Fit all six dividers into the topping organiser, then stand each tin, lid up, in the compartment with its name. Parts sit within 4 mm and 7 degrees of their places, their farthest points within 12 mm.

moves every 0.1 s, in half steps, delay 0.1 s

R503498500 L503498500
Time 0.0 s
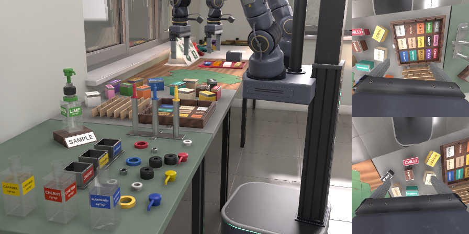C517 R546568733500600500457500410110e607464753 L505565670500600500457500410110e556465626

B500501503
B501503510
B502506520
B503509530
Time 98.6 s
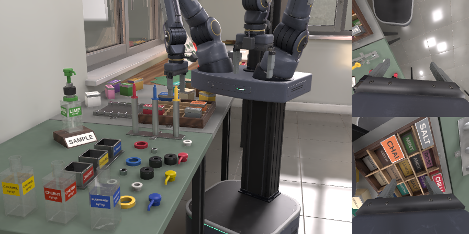C517 R500601653500600500442500419077e487473688 L564565566500600500577500436110e618465605

R424498619500562500500
R424498619500564500500
R425498614502564501500
R425500614502564501500
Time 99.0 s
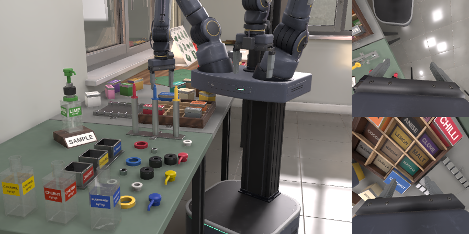C517 R484601677501600499412500452077e490470707 L564565566500600500577500436110e618465605

R426500617502564501500
R423498620502564501500
R426498617502562501500
R423498620500562500500e490514538
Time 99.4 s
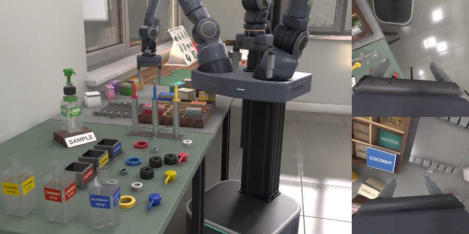C517 R468601701500600500400500496077e493470717 L564565566500600500577500436110e618465605

R424498619500558500500e483520538
R423498620502554501500
R426500617502548501500
R429502609502542501500
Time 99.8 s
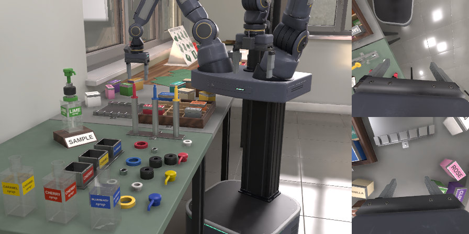C517 R452601726500600500407500537077e490473725 L564565566500600500577500436110e618465605

R436504600500536500500
R450508583500526500500
R463516560502514501500
R479522537502506501500
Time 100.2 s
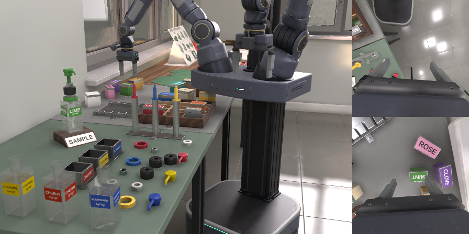C517 R439602746501600499420501560077e483480730 L563565566500600500577500436110e618465605

R492518517
R499508504
hold
hold
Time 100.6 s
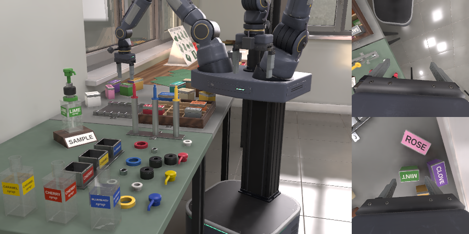C517 R436606751500600500422500562077e479484733 L563565566500600500577500436110e618465605

hold
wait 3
R506498499
hold
hold
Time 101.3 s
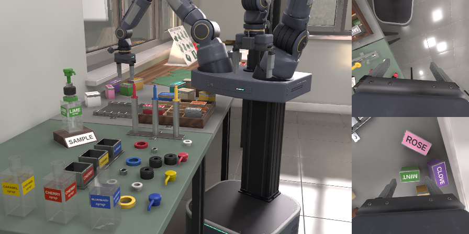C517 R436606750500600500422500562077e480484732 L563565566500600500577500436110e618465605

hold
R504524501e493514512
R506548499
R507556498
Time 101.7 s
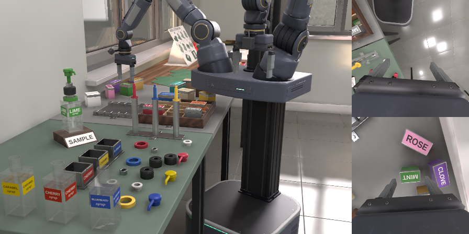C517 R436609750500600500422500562077e479485733 L564565566500600500577500436110e618465605

R503542500
R503524500
hold
hold
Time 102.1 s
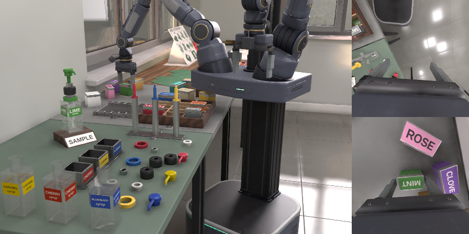C517 R437617750500600500422500562077e475491735 L563565566500600500577500436110e618465605

R502498501499498502480
hold
R502500501500500500500
hold
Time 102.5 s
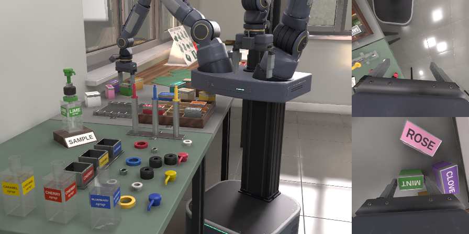C517 R437617750500600500421500561066e475491736 L563565566500600500577500436110e618465605

hold
R503498500
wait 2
R503474500
R503446500
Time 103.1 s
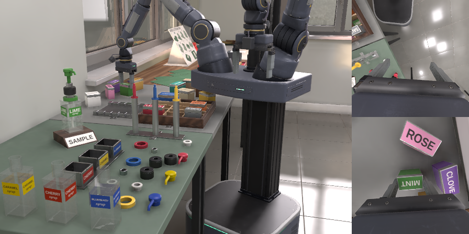C517 R437617750500600500421500562063e475491735 L563565566500600500577500436110e618465605

R504416498
R507400491500494500500
R525404459500474500500
R546424422500450500500
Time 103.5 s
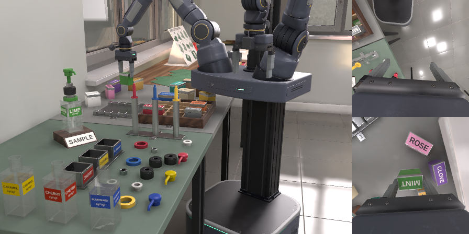C517 R437600749500600500419500559063e482482732 L563565566500600500577500436110e618465605

R563454394500430500500
R566482387500422500500
R566496384498414499500
R565498386498408499500
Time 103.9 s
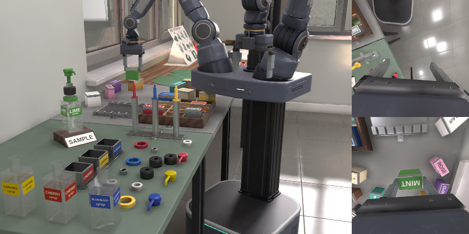C517 R449592727500600500401500513063e495470725 L564565566500600500577500436110e618465605

R563498391500406500500
R559498399500408500500
R557500402498408499500
R556498404498408499500e497500498
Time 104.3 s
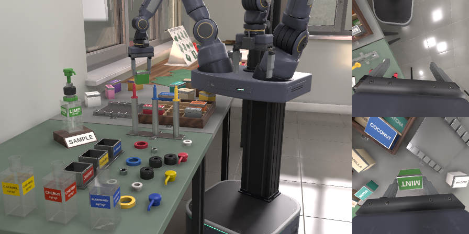C517 R462592705500600500414500448063e500467722 L564565566500600500577500436110e618465605

R554498405498408499500
R556498409500408500500
R560500407500406500500
R562498409500408500500
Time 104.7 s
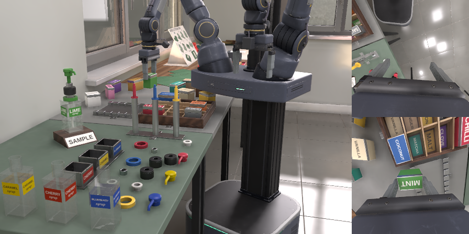C517 R473592686500600501465500406063e498467720 L564565566500600500577500436110e618465605

R565498411498408499500
R569498412498408499500
R578500411498408499500
R585500412500406500500e449528442
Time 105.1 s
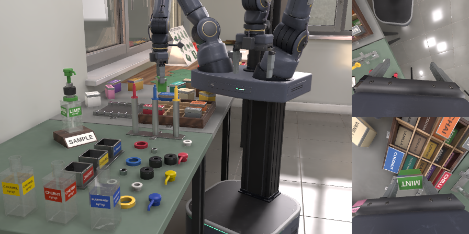C517 R486592667500600500531500405063e492469714 L564565566500600500577500436110e618465605

R592498412500408500500
R601498411498410499500
R602502412498420499500
R600508418498430499500
